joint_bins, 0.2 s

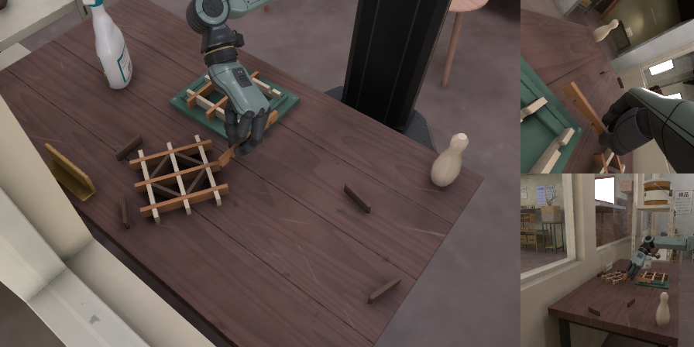R joints 22 21 68 46 -79 -118, 664 -75 56, 44 -1 -90, 14 99 6, 3, tips 19 45 148, 30 66 150, 8 67 149, -14 48 75. Torso joints 719. Base. Camera 1151 296 777, -50 -33 -80, -52 85 -2

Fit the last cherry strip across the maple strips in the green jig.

135 120 157 126 107 140 0 128 128 128 128 128 127 128 128 128 128 128 127 128 128 128 128
